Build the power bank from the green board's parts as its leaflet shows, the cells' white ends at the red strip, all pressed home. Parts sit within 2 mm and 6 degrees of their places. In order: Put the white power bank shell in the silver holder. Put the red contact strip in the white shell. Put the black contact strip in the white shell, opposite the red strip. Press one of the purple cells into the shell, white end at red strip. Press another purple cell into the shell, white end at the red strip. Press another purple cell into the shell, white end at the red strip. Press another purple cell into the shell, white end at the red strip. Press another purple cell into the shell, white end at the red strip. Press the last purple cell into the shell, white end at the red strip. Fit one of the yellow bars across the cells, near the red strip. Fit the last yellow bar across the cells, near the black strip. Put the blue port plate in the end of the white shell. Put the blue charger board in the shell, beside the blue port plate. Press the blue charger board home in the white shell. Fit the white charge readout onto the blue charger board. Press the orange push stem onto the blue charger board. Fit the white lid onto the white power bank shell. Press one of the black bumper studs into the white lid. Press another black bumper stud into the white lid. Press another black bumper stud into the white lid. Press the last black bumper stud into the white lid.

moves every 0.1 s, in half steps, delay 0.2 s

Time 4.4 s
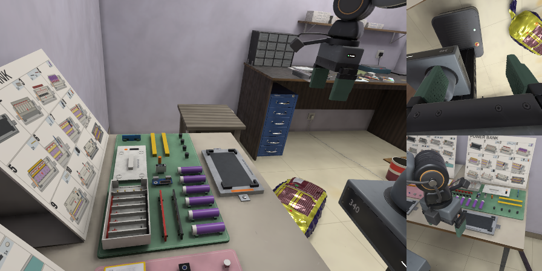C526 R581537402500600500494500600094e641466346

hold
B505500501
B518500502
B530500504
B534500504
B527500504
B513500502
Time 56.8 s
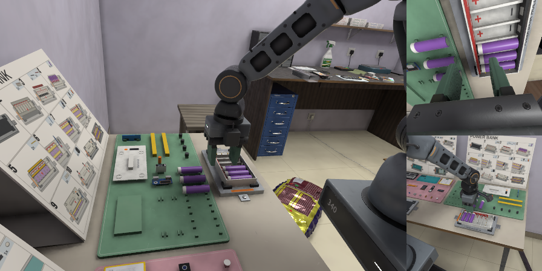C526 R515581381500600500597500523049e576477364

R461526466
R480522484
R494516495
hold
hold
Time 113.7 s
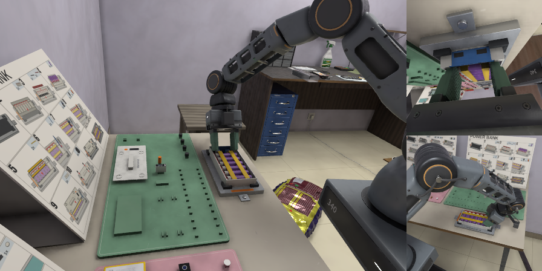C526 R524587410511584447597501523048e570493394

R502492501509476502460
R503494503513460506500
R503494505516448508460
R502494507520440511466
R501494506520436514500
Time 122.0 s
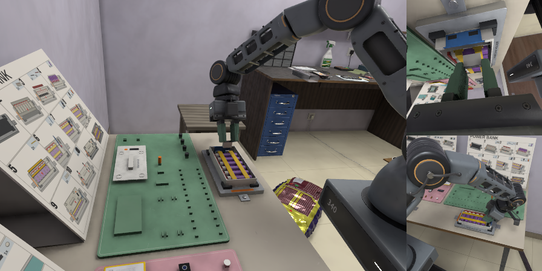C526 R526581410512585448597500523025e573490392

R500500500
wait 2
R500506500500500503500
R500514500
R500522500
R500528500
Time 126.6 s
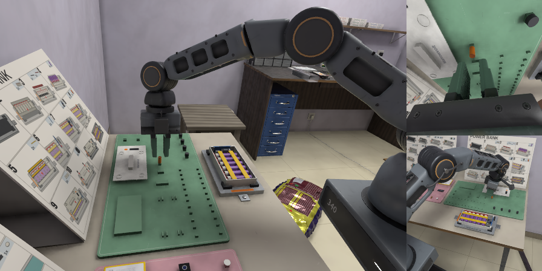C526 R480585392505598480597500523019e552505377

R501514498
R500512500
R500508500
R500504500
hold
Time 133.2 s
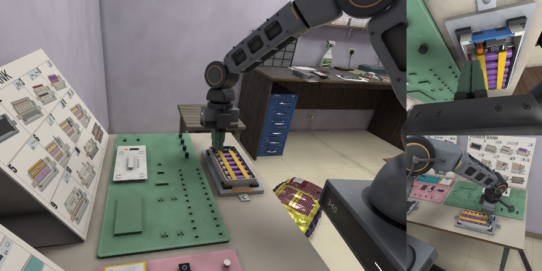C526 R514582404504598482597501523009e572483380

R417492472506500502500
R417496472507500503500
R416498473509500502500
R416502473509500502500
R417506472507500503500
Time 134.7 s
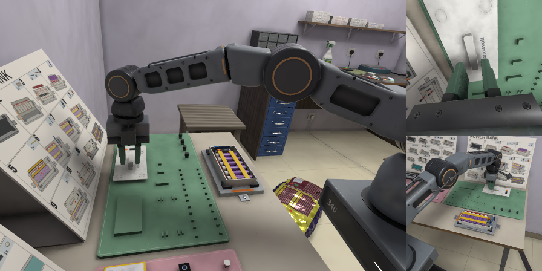C526 R462587386500600500597500523024e543521370

R500500500
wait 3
R502506501
R502512501502500501500
R500516500
R498516499
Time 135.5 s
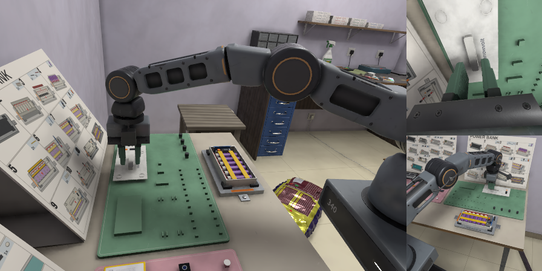C526 R462588387500600500597500523024e543520370

R500514500
R500508500
R500504500
hold
R500500500500500500476
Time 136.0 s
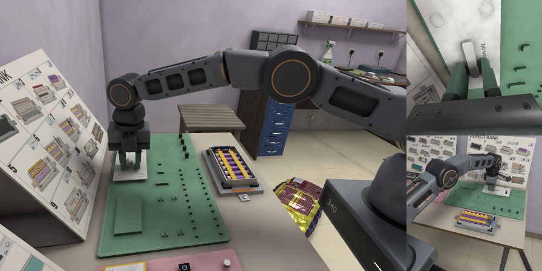C526 R462591386499600500597501523024e543522370

hold
hold
hold
hold
hold
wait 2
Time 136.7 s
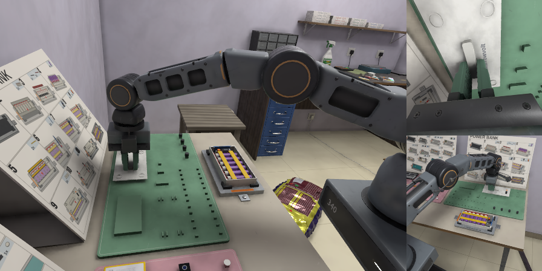C526 R462591386499600500597501523011e543522370

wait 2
R500486500
R504472501
R523460501
R544454503
R570458503
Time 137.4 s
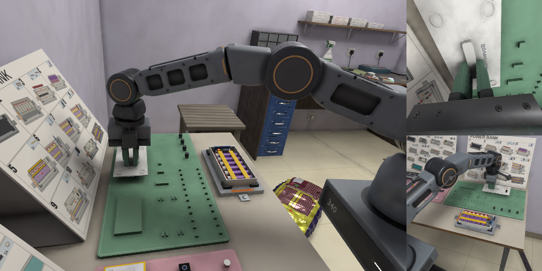C526 R464586386499600500597501523011e545516370

R588468502
R596478503
R600484504
R600490504
R598494503
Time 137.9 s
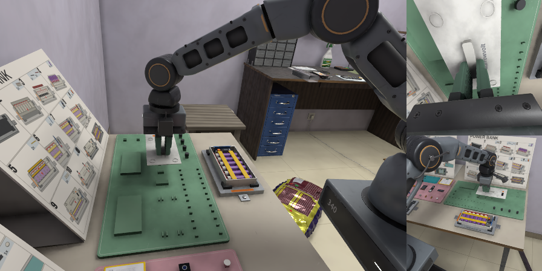C526 R488578387499600500597501523011e561490369

R597498504
R599502506
R597508504
R593514503
R576520502
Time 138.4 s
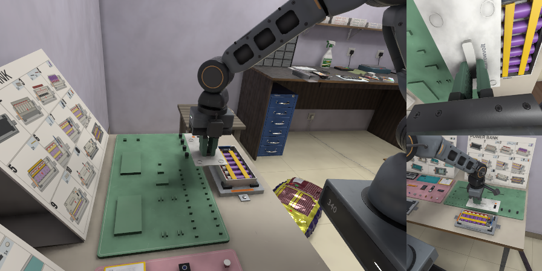C526 R515579388499600500597501523011e578476368

R553522502
R527520501
R507514501
R500508500
hold
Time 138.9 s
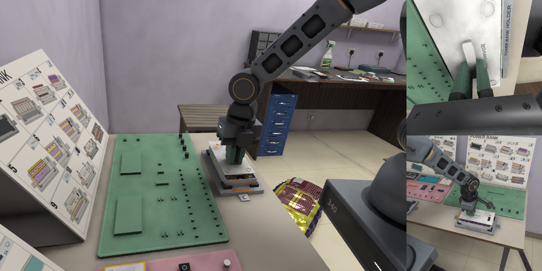C526 R528584389499600500597501523011e583473368

hold
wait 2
R506502499
R511504496
R508506496
R503508500
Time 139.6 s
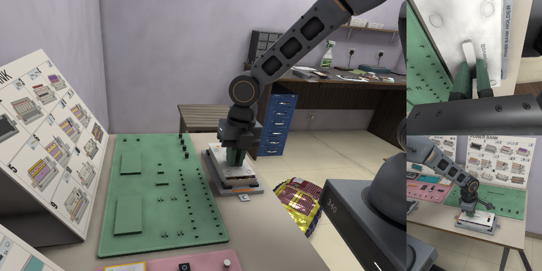C526 R529585388499600500597501523011e583473368

R502512501
R500512500
R500514500
R500518500
R500518500
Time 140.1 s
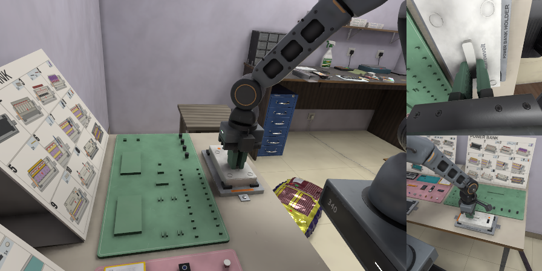C526 R529586389499600501597501523011e582474368

R500518500
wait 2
R500508500
R500502500498500499510
R500500500500500500509
hold
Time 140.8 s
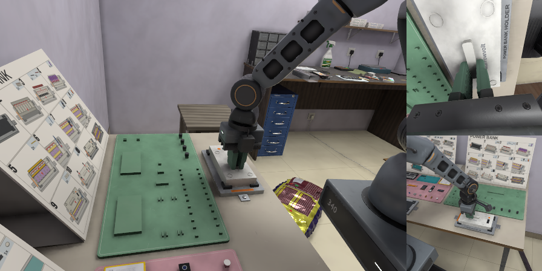C526 R529586389499600501597501523011e583474368

hold
R500496500
R499486502
R491478505
R470478517
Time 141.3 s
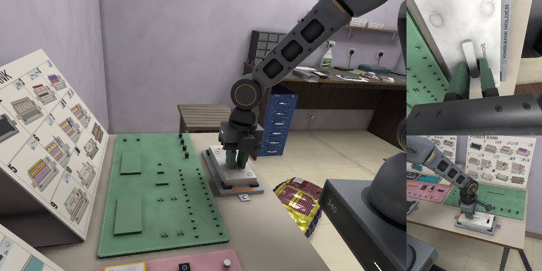C526 R529584389499600501597501523020e583473368

R449482531498500499503
R440490539
R437496539
R437500539
R436504541
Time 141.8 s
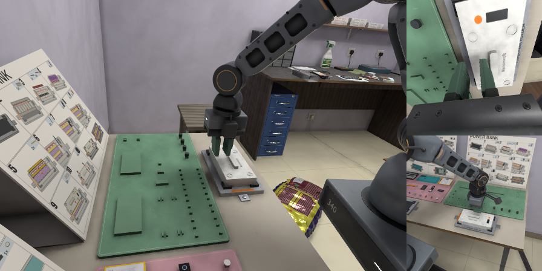C526 R516581397500600500597500523023e577478372

R437510539
R438514538
R448522532
R463528524
R480524512
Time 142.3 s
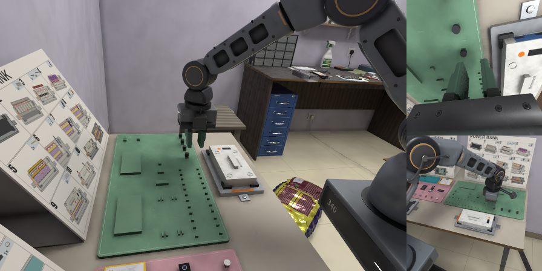C526 R499584407500600500597500523023e565489378

R495516503
hold
R500502500
hold
hold
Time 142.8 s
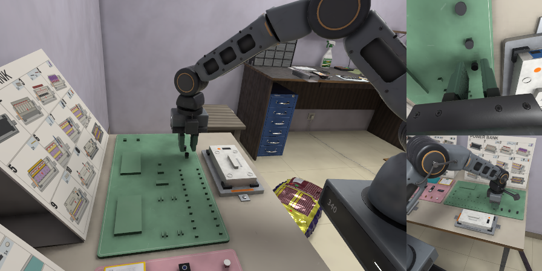C526 R497588409500600500597500523023e562493380

hold
R500506500
R502512501
R502516501
R500516500
R500512500
R500506500
